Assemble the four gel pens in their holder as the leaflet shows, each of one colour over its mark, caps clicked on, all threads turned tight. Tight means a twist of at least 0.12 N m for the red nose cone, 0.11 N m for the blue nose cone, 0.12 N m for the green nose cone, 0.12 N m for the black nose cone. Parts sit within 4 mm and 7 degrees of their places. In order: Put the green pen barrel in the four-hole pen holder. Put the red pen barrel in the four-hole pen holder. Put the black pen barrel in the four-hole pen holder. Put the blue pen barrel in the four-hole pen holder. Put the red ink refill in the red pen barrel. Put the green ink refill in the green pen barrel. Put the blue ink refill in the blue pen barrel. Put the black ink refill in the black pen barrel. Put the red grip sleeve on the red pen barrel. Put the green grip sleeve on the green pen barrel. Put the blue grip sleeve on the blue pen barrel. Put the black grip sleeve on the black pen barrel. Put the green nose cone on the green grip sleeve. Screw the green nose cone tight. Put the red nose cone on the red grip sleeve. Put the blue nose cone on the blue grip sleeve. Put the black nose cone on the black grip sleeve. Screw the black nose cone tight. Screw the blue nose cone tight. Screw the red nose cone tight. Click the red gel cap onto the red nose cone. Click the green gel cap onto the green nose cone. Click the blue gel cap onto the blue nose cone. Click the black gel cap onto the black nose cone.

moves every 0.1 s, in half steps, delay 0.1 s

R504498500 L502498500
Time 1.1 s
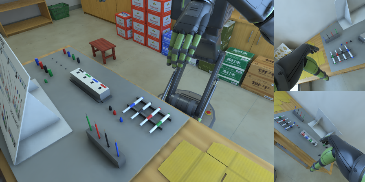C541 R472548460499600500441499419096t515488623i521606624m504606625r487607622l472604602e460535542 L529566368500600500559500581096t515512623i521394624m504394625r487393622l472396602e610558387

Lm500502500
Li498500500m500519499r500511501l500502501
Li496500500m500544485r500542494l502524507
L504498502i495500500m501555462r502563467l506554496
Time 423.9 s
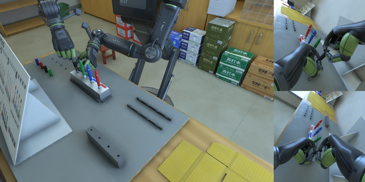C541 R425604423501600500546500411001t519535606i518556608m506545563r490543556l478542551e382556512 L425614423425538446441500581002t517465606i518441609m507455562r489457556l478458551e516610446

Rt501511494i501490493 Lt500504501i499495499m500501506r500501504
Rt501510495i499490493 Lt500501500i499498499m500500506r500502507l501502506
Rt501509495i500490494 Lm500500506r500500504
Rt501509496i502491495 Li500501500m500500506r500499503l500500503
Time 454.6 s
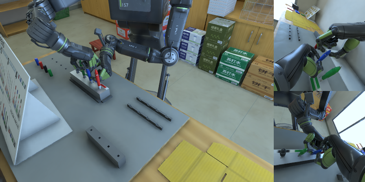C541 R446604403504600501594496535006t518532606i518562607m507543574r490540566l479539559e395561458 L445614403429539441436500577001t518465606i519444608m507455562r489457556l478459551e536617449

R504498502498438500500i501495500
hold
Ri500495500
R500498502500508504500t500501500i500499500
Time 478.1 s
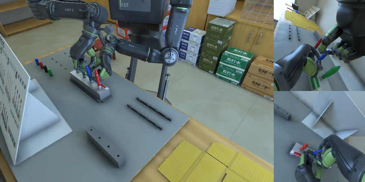C541 R445604404503600503421504439001t516535607i519556609m507545563r490543556l478542551e397554455 L445613403429538441437500577000t516463605i518442610m507455563r489457556l478459551e536617449

hold
hold
R502498502500500500500
hold
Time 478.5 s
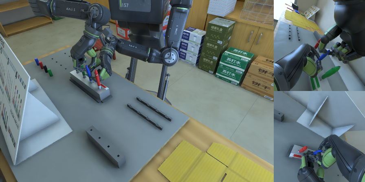C541 R445604404503600503415504448001t516535607i519556609m507545563r490543556l478542551e399551453 L445613403428538441437500577000t516463605i518442610m507455563r489457556l478459551e536618449

Rt506526482i507473474
hold
R502498502500500500500
hold
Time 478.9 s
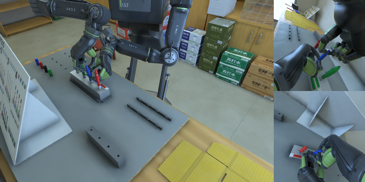C541 R445604404503600503415504448001t517535607i519556609m507545563r490543556l478542551e399551453 L445613403428538441437500577000t516463605i518442610m507455563r489457556l478459551e536618449

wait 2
Rt505525483i507474475
Rt503513493i503485490
R504500502t500499500i500499500e502492498
R504500502502500500500t500498500i500502500e498488500 Lt506476484i507528474
Rt500496500i500505500
Rt500493500i499509499m500499503r500498502l500499502
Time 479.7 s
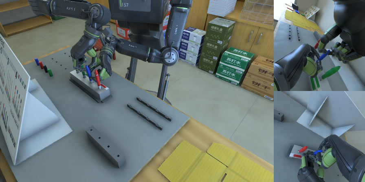C541 R445604404503600503415504448002t516533607i519557610m507545563r490543556l478542551e400550453 L445613403429538441437500577000t516463605i518442610m507455563r489457556l478459551e536617449

Rt501496499i499508498m500499507r500499504l500499503
Rt501500500i499503499m500499508r501497504l501497504
Rt501503500m499500506r500499506l501499505
Ri500498500m499500504r500500504
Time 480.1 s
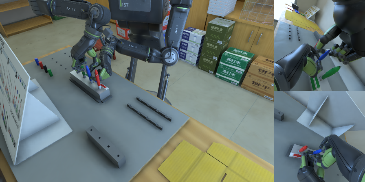C541 R445604404503600503415504448011t517528606i518565608m507543569r490541559l478540554e400550453 L445613403429538441437500577000t517463605i519443610m507455563r489457556l478459551e536617449

Rm500500503r500500504l500501503e498486500
R502498502500500500500r500500502l500500502
Rr500500502
hold
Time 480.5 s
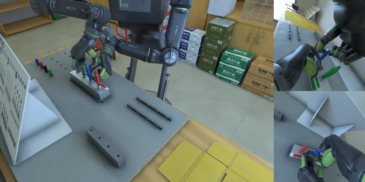C541 R445604404503600503415504448007t518531607i518563608m506543573r490540564l478540558e400548453 L445613403429538441437500577000t517463605i519443610m507455563r489457556l478459551e536618449

Rr500500501l501500501
hold
R500498500498474498500e481484515 Lt506476485i507528473
R500498500494434496500
R500496500492408495500e433482563
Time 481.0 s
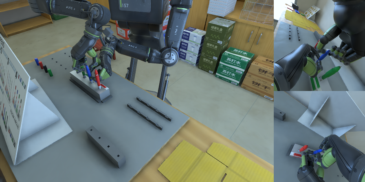C541 R445604404503600503416505446007t518531607i518563608m507543574r490540566l479539560e398547454 L445613403429538441437500577000t517463605i519443610m507455563r489457556l478459551e536618449

R500498502494400498500
R502498500494398498500 Lt505474482i507526475
R504498500496398498500e449496568 Le498500502
R502498500496404498500
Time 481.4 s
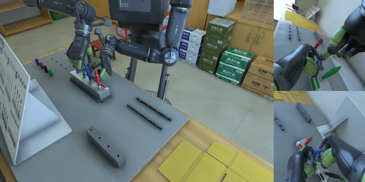C541 R445604404503600502467503406007t518531607i518563608m507543574r490540566l479539560e385545467 L445614403429539441436500577000t518465607i519444608m507455563r489457556l478459551e536618449

R502496498494414498500
R502498498496420496500
R502496498496426496500
R504496498496430498500
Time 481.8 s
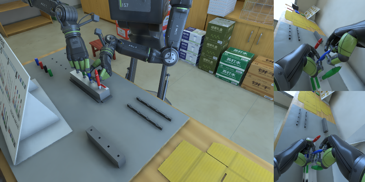C541 R445604404503600502540500408007t518531607i518563608m507543574r490540566l479539560e379544476 L445614403429539441437501577000t518465607i519444608m507455563r489457556l478459551e536618450

R504496500496436498500e503510492 Li507526477
R504498500496460498500
hold
hold
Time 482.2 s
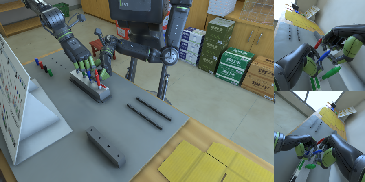C541 R445604403504600500574497433007t518531607i518563608m507543574r490540566l479539560e379546476 L445614403429539441437501577000t518465607i519444608m507455563r489457556l478459551e536617450

hold
hold
hold
hold
R500498502t500505500i501495500
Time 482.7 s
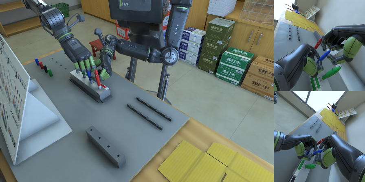C541 R445604403504600500575497434007t518531607i518563608m507543574r490540566l479539560e379546476 L445614403429538441437501577000t518465607i519444608m507455563r489457556l478459551e536617450

R500498502500500498500
Ri501495500
Rt500497500i500495500
Rt500497499i500499499
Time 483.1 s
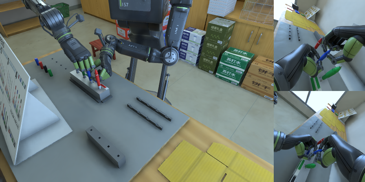C541 R445604403505600500575496434001t518535607i519559608m507543574r490540566l479539560e379546477 L445614403429538441437501577000t518465607i519444608m507455563r489457556l478459551e536617450

Rt501509494i502491494m500500499r500500499l500500498
Rt502520488i504482487m500500497r500500497 Lt505473480
Rt503526483i505477481l500500497
Rt502521487i504479485m500500497r500500497
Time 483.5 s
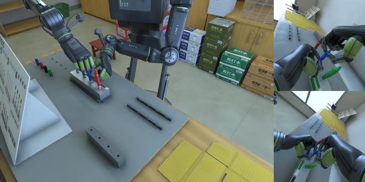C541 R445604403505600500575496434000t518535605i519557608m507543572r490540564l479539558e379546477 L445614403429538441437501577000t518465607i519444608m507455563r489457556l478459551e536617450

Rt502518489i504481487m500500497r500500497l501501497
Rt502514492i503484490m500500497r500500497
Rt502511494i503486492m500500497r500500497l501501498
Rm500500497r500501497l500500498
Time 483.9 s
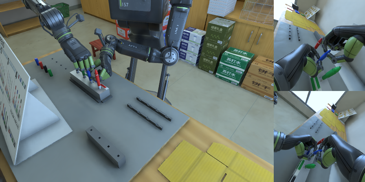C541 R445604403505600500575496434000t518535606i518557608m507543568r490540560l479540555e379546477 L445614403429538441437501577000t518465607i519444608m507455563r489457556l478459551e536617450

Rt501513493i503485491m500500497l500500498
Rt502516490i504483488m500500497r500501497l500500498
Rt502518489i504481486m500501498l500501498
Rt503521486i505479483m500501498r499501498
Rt503523484i505477481m500501499
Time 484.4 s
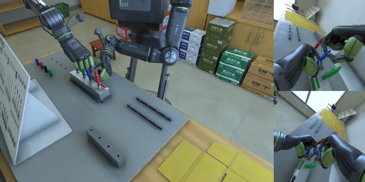C541 R445604403505600500575496434000t518535606i519557608m507544564r490541557l479541552e379546477 L445614403429538441437501577000t518465607i519444608m507455563r489457556l478459551e536617450

Rt504525482i506475479r500502499
hold
Rr500501500
R502500502500504502500
